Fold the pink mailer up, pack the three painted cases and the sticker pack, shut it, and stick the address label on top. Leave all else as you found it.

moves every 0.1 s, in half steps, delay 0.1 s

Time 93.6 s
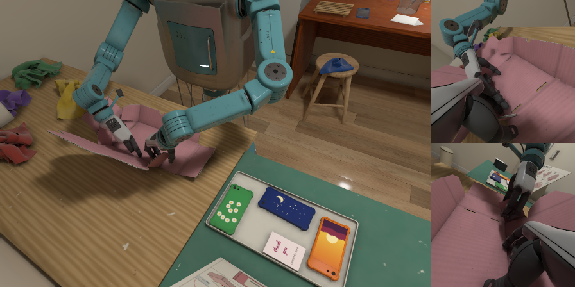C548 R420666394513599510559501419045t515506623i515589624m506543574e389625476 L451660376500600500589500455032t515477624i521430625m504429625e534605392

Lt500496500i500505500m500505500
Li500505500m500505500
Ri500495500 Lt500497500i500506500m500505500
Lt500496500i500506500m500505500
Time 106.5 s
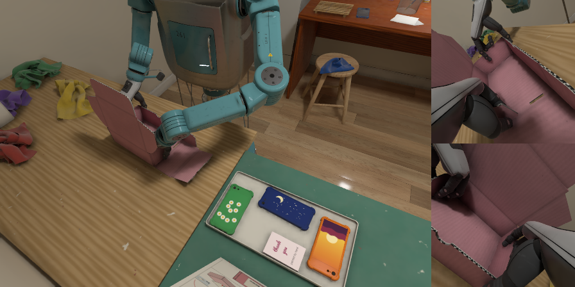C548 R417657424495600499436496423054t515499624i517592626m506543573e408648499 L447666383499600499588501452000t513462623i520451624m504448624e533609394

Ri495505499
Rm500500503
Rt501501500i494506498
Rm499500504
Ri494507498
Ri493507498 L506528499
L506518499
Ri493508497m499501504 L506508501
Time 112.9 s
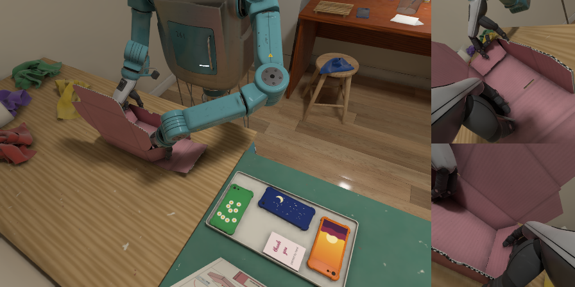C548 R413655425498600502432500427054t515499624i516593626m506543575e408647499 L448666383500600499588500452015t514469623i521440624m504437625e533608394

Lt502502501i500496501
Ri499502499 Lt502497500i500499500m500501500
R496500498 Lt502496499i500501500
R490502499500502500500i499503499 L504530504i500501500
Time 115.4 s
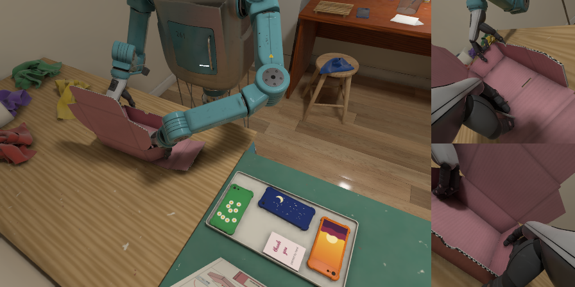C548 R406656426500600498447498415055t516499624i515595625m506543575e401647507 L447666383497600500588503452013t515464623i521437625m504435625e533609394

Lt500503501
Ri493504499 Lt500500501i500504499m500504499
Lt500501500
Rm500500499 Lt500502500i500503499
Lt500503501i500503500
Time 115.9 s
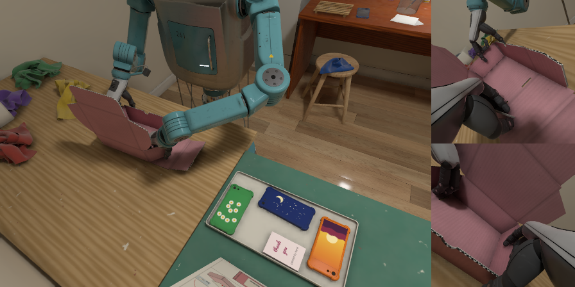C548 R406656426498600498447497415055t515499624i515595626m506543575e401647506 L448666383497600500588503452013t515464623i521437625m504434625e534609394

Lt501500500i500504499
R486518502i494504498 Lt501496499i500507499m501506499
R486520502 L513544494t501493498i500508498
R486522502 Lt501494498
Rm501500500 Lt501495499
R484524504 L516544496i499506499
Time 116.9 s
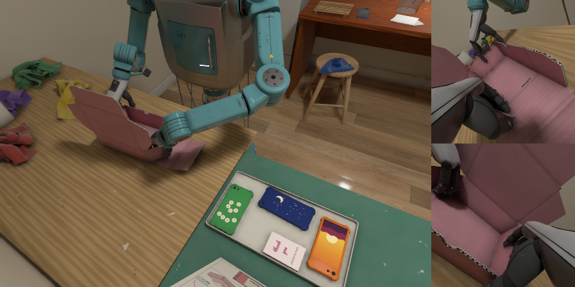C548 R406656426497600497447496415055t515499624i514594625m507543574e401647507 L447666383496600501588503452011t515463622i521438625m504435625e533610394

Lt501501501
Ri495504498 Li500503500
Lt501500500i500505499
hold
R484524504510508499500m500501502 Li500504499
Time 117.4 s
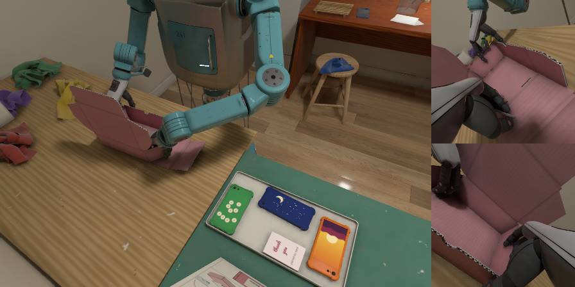C548 R406656426497600497447496415055t515499624i514594625m506544574e401647507 L448666383497600500588503452012t515463623i521437625m504435625e533609394

R484522504510508501500
R484520504510508501500i496504499 Lt501497499i500506499m500505499
R484518504508506501500 Lt501494499i500508499m500506499
R484516502508506503500i495503499 Lt501492498i500509498
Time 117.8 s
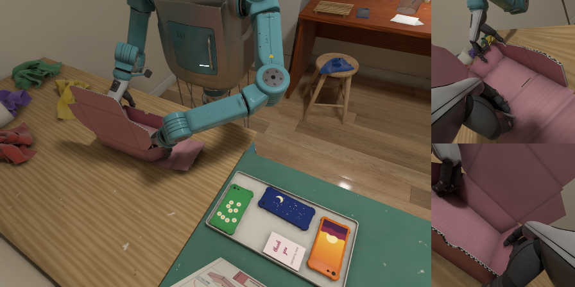C548 R406657426495600499447497415055t515499624i515595625m506544574e401647506 L447666383497600500588503452012t515463622i521438624m504435625e533610394

R484514502508508503500m500500501
R484512502508508501500i495502499 Lt501495499i500507499
Lt501499500i500505499m500504499
Ri495501500 Lt501502501i500501500m500504500
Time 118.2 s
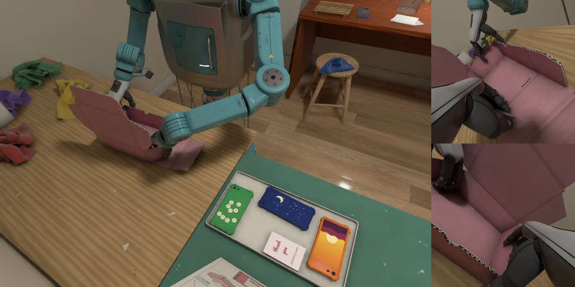C548 R406657426492600502447497415056t515499624i515596625m506544575e401647504 L448666383497600500588503452009t515462622i521441624m504435625e533610394

Lt500504501i500498501
Rm500501500 Lt500505501i500497501m500504500
Ri495501499 Lt500505502
hold
R486516502 Lt500503501i500498501m500504500
R486518502i495500499
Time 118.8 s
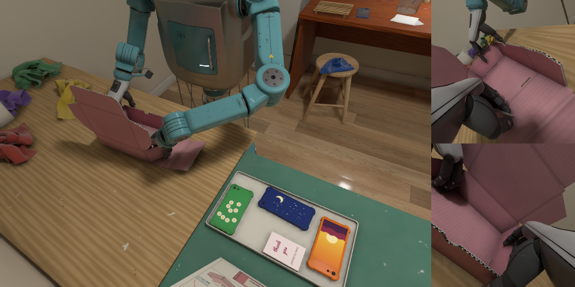C548 R406657426492600502447497415056t515499624i515595626m506544575e401647504 L448666383497600500588503452008t515462622i521442624m504434625e534609394

R486520502
R486524502m501500500
R486528502i495500499 Lt501502501i500499501
R486532502 Lt501501501m500505500
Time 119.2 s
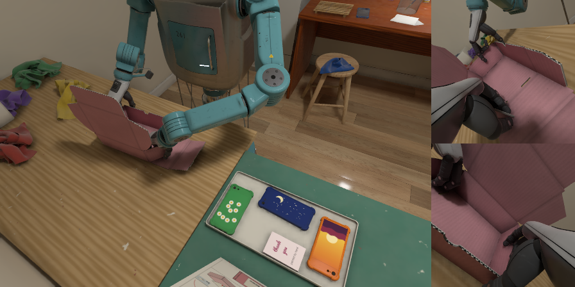C548 R406657426491600501447496415055t515499624i515595626m506544574e401647505 L448666383497600500588503452008t515462622i521443624m504434624e533609394

R486536504
R488540503m499500501
Lt501503501i500498501m500504500
R489540505 Lt500504502i500497501
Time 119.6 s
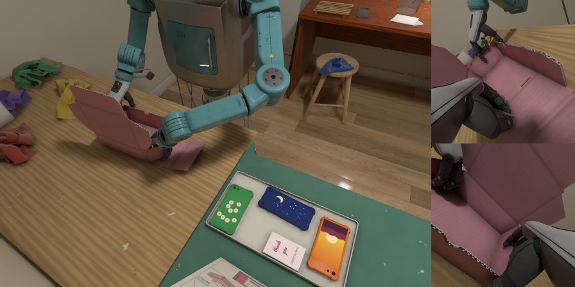C548 R406657425490599499447494416054t515499624i514593625m507543574e401647505 L448666383497600500588503452008t515462622i521443624m504434625e533609394

Ri497502499 Lt500505502
Ri498502499m500501501 Lt500506502m500503500
Li500496501
Lt500507502
Ri499502499
R485526506i499502500m501501501e492498505 L513544494t500506502i500497501
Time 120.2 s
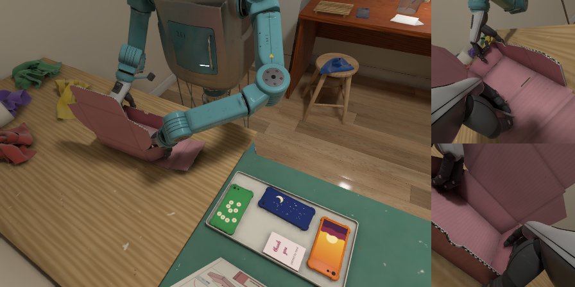C548 R406658425489599500447494416055t515499624i514594625m506543574e402647505 L448666383497600500588503452008t515461622i521442624m504434625e533609394

R485516506 L513546494t501505501i500498501m500504500
R483508506 L513548494
R480502504 Lt501504501i500499501m500505500
R478500504i498500500 Lt501501501i500500501m500505500
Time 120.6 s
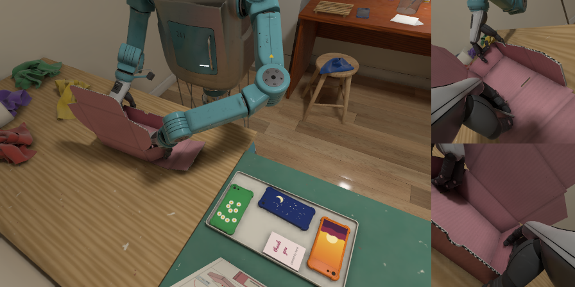C548 R406657426491600502447497415056t515499624i515596625m506544575e401647504 L448666383497600500588503452008t515462622i521442624m504434624e534610394

R477498507m501501500 L515546494499500492500t501497500i500502500m500506500
R482502504i497500499 Lt501496499m500506499
Ri496500499m500500499 Lt501497500
Ri493499499 Lt501500500i500501500m500505500
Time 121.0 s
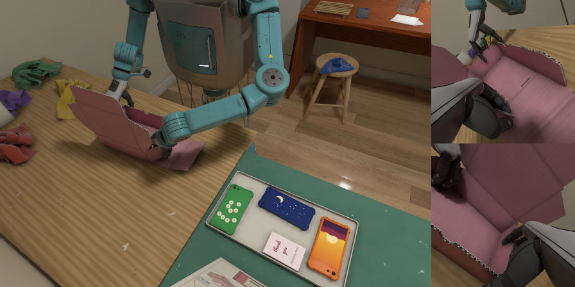C548 R405656427493600503447499415056t515499624i519595626m507544575e400646504 L448666383497600500587503451008t515462622i521443624m504435625e533609394

Ri492499499 Lt500501501i500499500
Lt500503501m500504500
Ri491498499 Li500498501
Lt500502501i500499501m500505500
R486508502i492498500 Lt500500501i500501501
R486514502 Li500501500m500506500
R486520502i491498500
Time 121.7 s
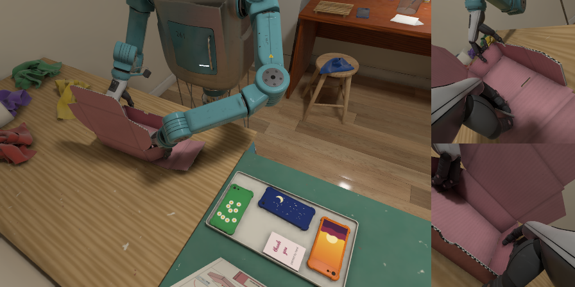C548 R405656427493600503447499415056t515499624i518595626m507544574e400646505 L448666383497600500587503451008t515461622i521442624m504434625e533609394

R486526502i491498499m500499500 Lt500502501i500499500m500505500
R486532504 Lt500504501i500498501
R484538504i490499498 Lt500505501m500504500
R487538506m499500502 Lt500506502i500497501
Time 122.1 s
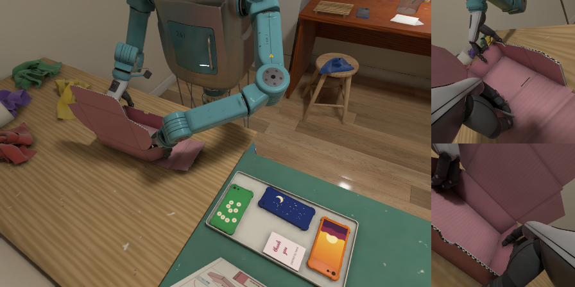C548 R404657426492600500447496415054t515499624i518593626m507543572e400646506 L448666383497600500587503451008t515461622i521442624m504434625e533609394

Ri489500498m499500503
Ri489501498 Lt500504502i500498501
Ri488501498m499500504
Ri488502498
Ri487502498m499500505
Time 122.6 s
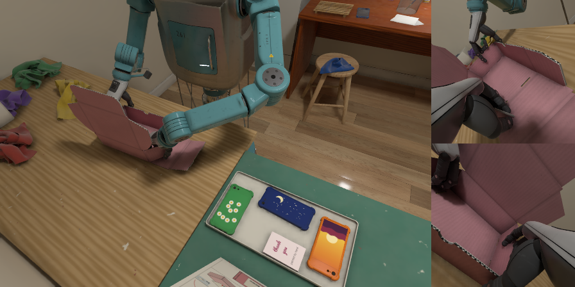C548 R404657426492600499447495415054t516499624i518592626m507543572e400647506 L448666383497600500587503451008t515461622i521442624m504434625e533609394

R487538506 Lt500506502i500498501
R487540506i486502498m499501505 Li500497501
R487544506m499501505
R489548505i485503497 Lt500507502
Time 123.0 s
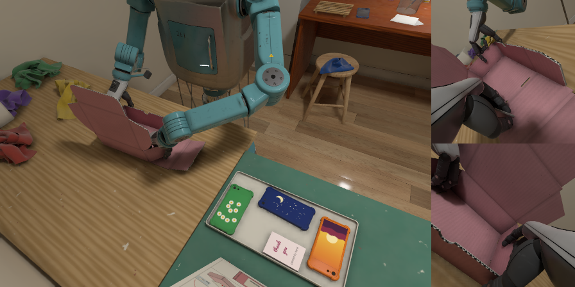C548 R404657426492600499448495415054t516499624i518592626m506543573e400647507 L448666383497600500587503452008t515461622i521442624m504434625e533609394

R489552505m499501506
Ri484504496
R487552506 Lt500506502i500498501
Ri483505496
Rm499502507 Lt500505502
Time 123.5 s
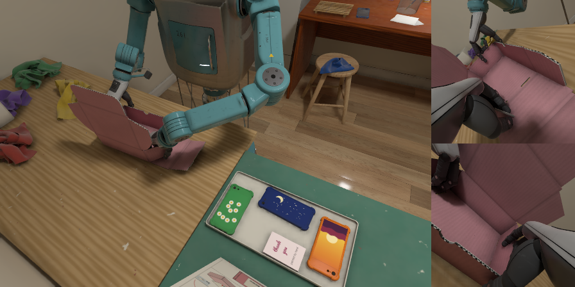C548 R404657426492600498448493415053t516499624i517592626m507543572e400647507 L448666383497600500587503452008t515461622i521442624m504434625e533610394

Ri482506495
Ri481506495m499502508
Rt500502500i487504497m499501506
R489546505t500505499i495498497m499501503 Lt500506502
R491540505i497497497m500501502
R492538505t499505496i497495495 Li500497501
R492538505t500506495i497494497
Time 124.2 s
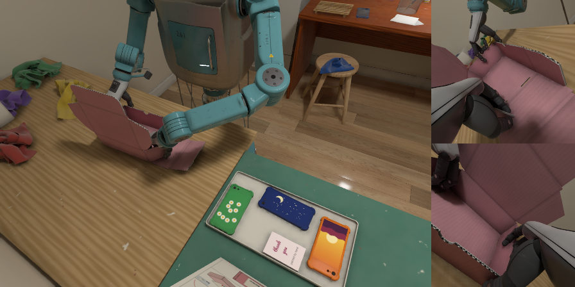C548 R404657426491600499447494415049t516504624i518591624m506543572e400647507 L448666383497600500587503452008t515461622i521442624m504434625e533610394

Rt500512501i498486501m500500501 Lt500507502
Rt502524501i499475500m500500499
Rt502530499i500470497m500500497 Lt500506502
Rt502529496i500476495m500500497 Li500498501
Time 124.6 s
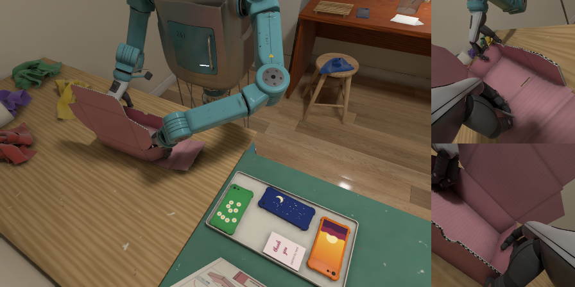C548 R404657426490600500446495416032t516512624i517574623m506544571e400647506 L448666383497600500587503451008t515461622i521442624m504434625e533610394

R492542503t502527495i500487496m500500497 Lt500505501
R492546501t502526494m500500497
R492548501i500498499m500500497
Rm500500497 Lt501503501i500499501m500505500
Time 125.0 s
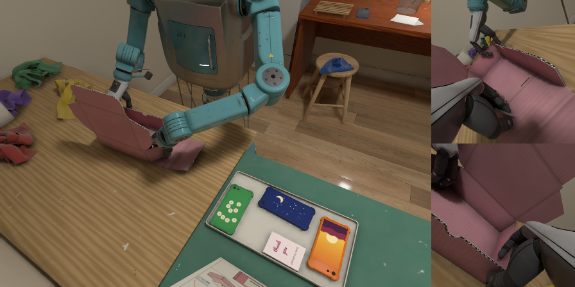C548 R404657427490600500445495416020t516516624i518557619m506547571e400647506 L448666383497600500587503452008t515462622i521442624m504434625e533610394

Rm500500497 Lt501500501i500500501m500505500
Rt502524494m500500497 Lt501499500i500501500m500506500
Rm500500497
Lt501502501i500499500m500505500
Rm500499498 Lm500504500
Rm500499498 L511536495t500501500m500502500
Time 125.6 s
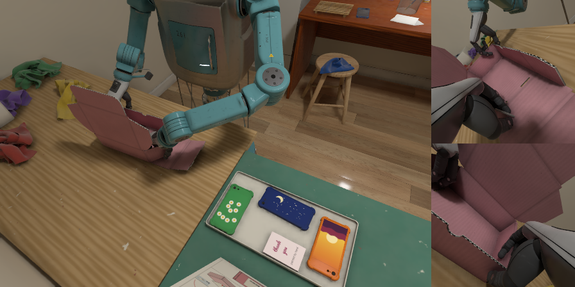C548 R404657427490599500446494416020t516519623i518557619m506550570e400647506 L448666383496600500587503452008t515462622i521443624m504435625e533610394

L506520495m500500501e498494496
L502506496m500500501
L496492496t500507503i501497502m500499501
L483488506502496496500t501503502i500498501m500501500
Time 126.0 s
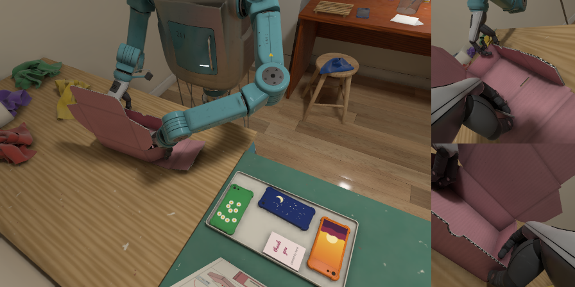C548 R404657426490599499445494416019t516519623i518557619m506551570e400647506 L448666383499600500587501452011t515463622i521442624m504433625e533608393

L469494513500494498500t502491498i500505498m500505498
L466502518500492500500t503477491i499515494m501509496
L466504518500492500500t503476490i499515494m501509497
R496546502 L475506511500494500500t501485494i500510497
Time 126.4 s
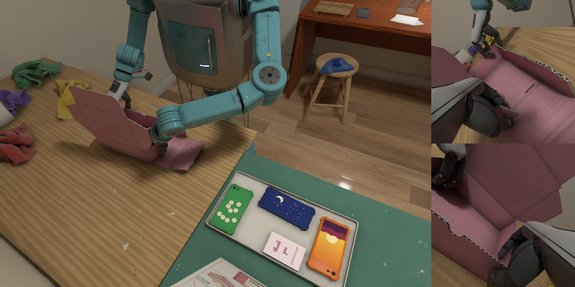C548 R404657426490599499445494417019t516520623i518557619m506551570e400647506 L444664386500600500589500455002t516458622i521445623m504438624e531608393

L486504504t500494498i500506498m500500501
Lt500495498i500505498m500498501
L496504498502500500500i499506498
Lt501486494i499510496m500502500
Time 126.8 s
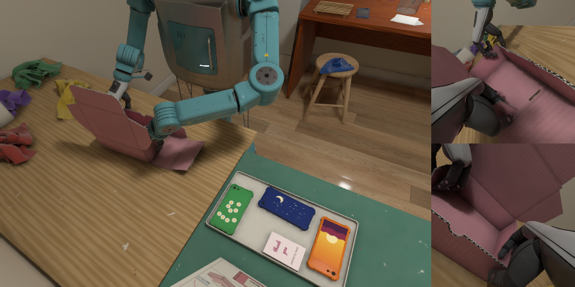C548 R404657426490599499445494417019t516520623i518557619m506551570e400647506 L441664387500600499591500458000t516458622i521445624m505441623e529608393

Lt501484493i499512495m500503499
Lt502482492
Lt502481492i500515494m500504499
L498508498m500504499
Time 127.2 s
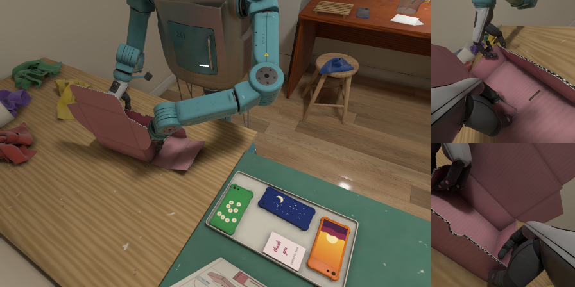C548 R404657426490599499445494417019t516520623i518557619m506551570e400647506 L441664388500600500591500458000t516457622i520445624m505443623e529608393

L498514498i500516493
L498518498t502480491i499517493m500504499
L496518498
L498516500
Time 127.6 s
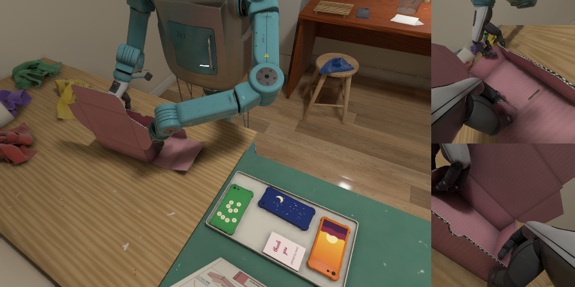C548 R404657426490599499445494417019t515520623i518557618m506552571e400647506 L441665387499600500591501458000t517458622i524446624m505444623e529609394

Lt500478489i493514493
hold
hold
L498512496t503479490i498516492
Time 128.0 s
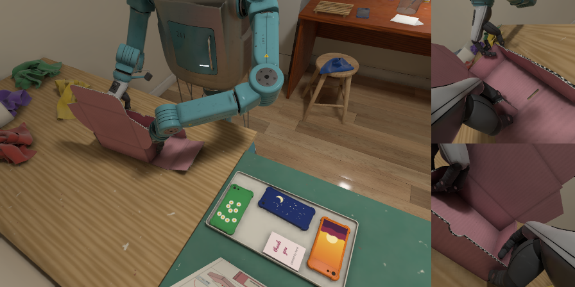C548 R404657426490599499445494417018t515521622i518556618m506552571e400647506 L441666388499600500591501458000t516458622i522446624m505444623e529609394

hold
hold
hold
R498544504m500498499
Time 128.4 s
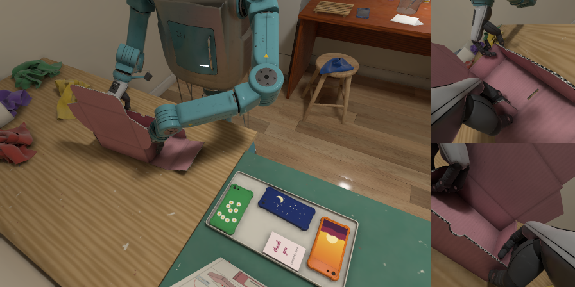C548 R403657426490599499445494417018t515521622i518556618m506552571e400647506 L441666387499600499591501458000t517458622i526447624m505444623e529609394

R500536504t504515498i499504502
R502526504t499499502i498519507m500497500 Li494516492
R504516502t500484503i498531507m500495501
R504510500t500476501i498533504m500494502
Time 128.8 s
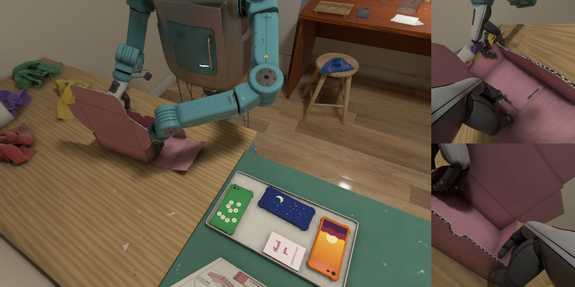C548 R404657426490600501445496417023t515521624i517565623m506552572e400647506 L441666387499600500591501458000t517458622i526447624m505445623e529609394

R504508502t500478500i498532500m500494502 Li493517491
Rt500488499i498526497m500495501
Ri498520495m500496500
R496510498502498498500i497514495m500495500
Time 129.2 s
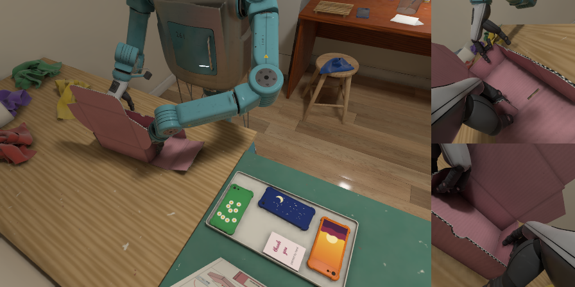C548 R405657426492600503445498417059t515498624i517597626m506546575e401647504 L441666387499600500591501458000t517458622i526447624m505445623e530609394

R493496489499488492500i496510496m501495500
R490482481499478488500i496506497m501495500
R492466479497480488500i497500499m500499500
R500460484497486492500i499493502m500502499 Lt502478490i494519490
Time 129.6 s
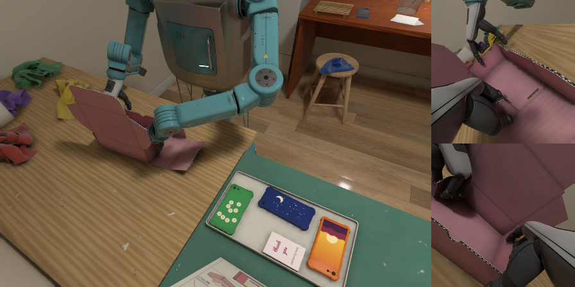C548 R403654424498600501454500411062t515497624i514608622m507540575e399646504 L441666387499600500591501458000t517458622i525447624m505445623e530609394

R505460489i501490503
R507462491500496500500t500503500i502488503m500502500
R507474491500488502500t500507499i501486498 Lt504479490i497518491
R507486489500478502500t501510494i501485490
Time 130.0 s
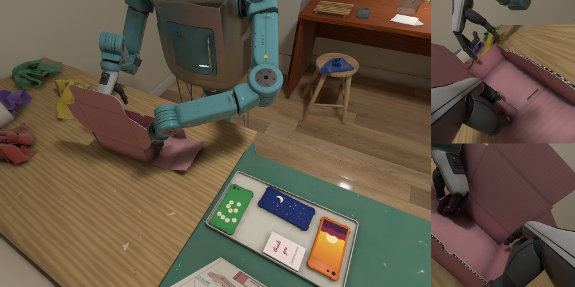C548 R405645421499600500460499408056t515499624i515596625m507543574e397643498 L441666388499600500591501458000t516458622i521446624m505444623e529609394

R503494490500470502500t500511488i500492493
R503500490500464502500t500504493i500496492 Li496519490
R505502489500462504500t499503494
R505500489498464504500t500503498i501496497
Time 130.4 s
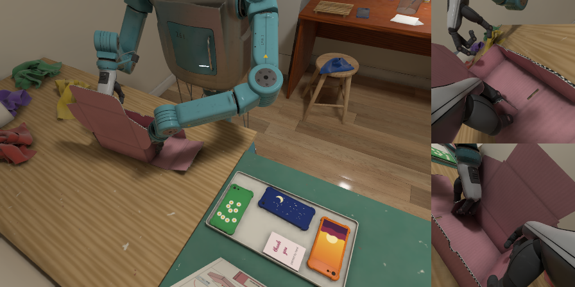C548 R406644419497600500483499402038t515510615i515583615m506543574e394641497 L441666388499600500591501458000t517458622i522446624m505444623e529609394

R505500489498464502500t499502497i500500499 Li500517492
R505502489500464502500t500500498
R505502489500462504500 Li502516493
R505500487500462504500
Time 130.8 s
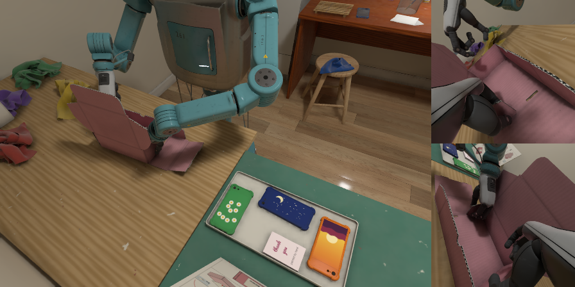C548 R407644417495600498510499400036t515512612i515582613m506543574e390639497 L441666388499600500591501458000t514457622i517446624m505444623e529609394

R505500487500464502500
R505500489498464502500 Lt505480491i499518491m500504498
R505500491498464502500
R505500491500464502500
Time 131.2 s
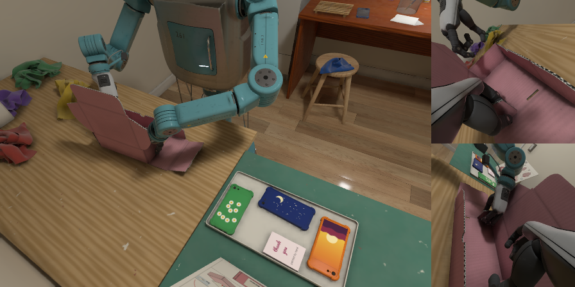C548 R408643415493600496537499407037t515511612i515582613m506543574e386636495 L440666387499600500591501458000t516457622i521446624m505444623e529609394

R505500489500464504500
R505504489498462504500
R505520487498462502500
R504538485498464502500
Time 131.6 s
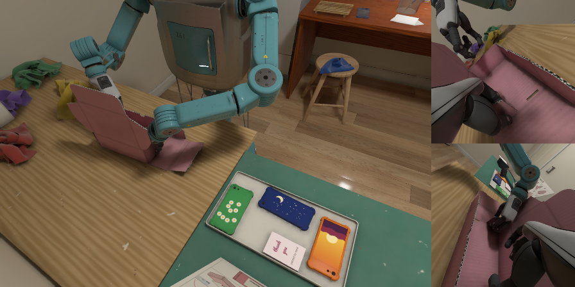C548 R409644413491599493561500421037t515511612i515582613m506543574e384633493 L440666387499600500591501458000t516458622i521446624m505444623e529609394

R504546485496464502500
R504550485496466502500 Lt504484494i499514494m500503499
R505566487498474502500 L502508500t501495498i500505498m500501499
R507578491500486502500t500498503i500502503 L502504500t500501500i500499500m500499500
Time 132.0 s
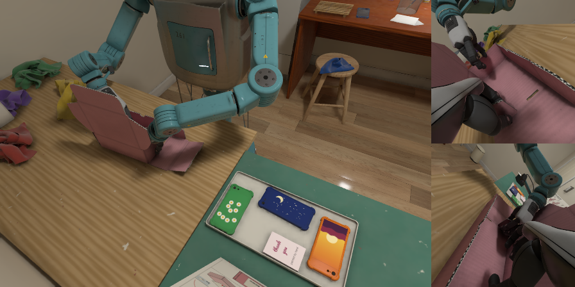C548 R410654409492599489579500439037t515511612i515582613m506543574e384632492 L440666387499600500591501458000t516458622i521446624m505444624e529609394

R506568495500494500500t500499502 Lt500501500i500499500m500499500
R502546498t500498503 L502498500t500502500i500498500m500498500
R500536500 L506468499t500502500i500498500m500497500
R500530500 L506432499t501503500i500496500m500496500
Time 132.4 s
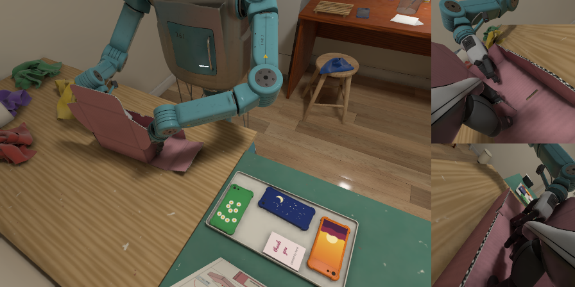C548 R411667408492599489582500443039t515510615i515585616m506543574e387635493 L441665388500600500591500458003t515461623i521444624m505442624e529609394

R500520502 L506416499i500497500e514456484
L506422499m500499500
Rt500501501 L504452500m500501500
R498518502 Lt499504501i500498501m500500501
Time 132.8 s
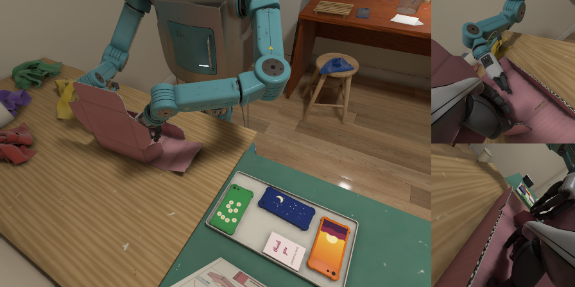C548 R411668408492599488582499443040t515509615i515584616m506543574e387635494 L442648388499600500591500458008t516463623i521440624m505439624e532601391

Lt499505501i500497501m500499501
Rt501501501 Lt499505501m500498501
Lt500504501i500498500m500498501
hold
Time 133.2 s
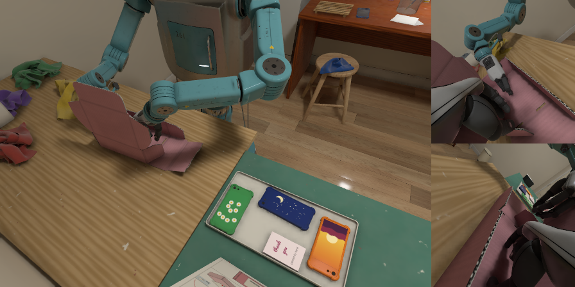C548 R411668408492599488582500443040t515509615i515584616m506543574e387636494 L443648388500600500591500458015t515468624i521438625m505438625e532600390

Ri501501502 L500500498
hold
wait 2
R498524504t500502501 L513502494489498511500t500495500i500504500m500505500
R498530504 L531502489480498520500
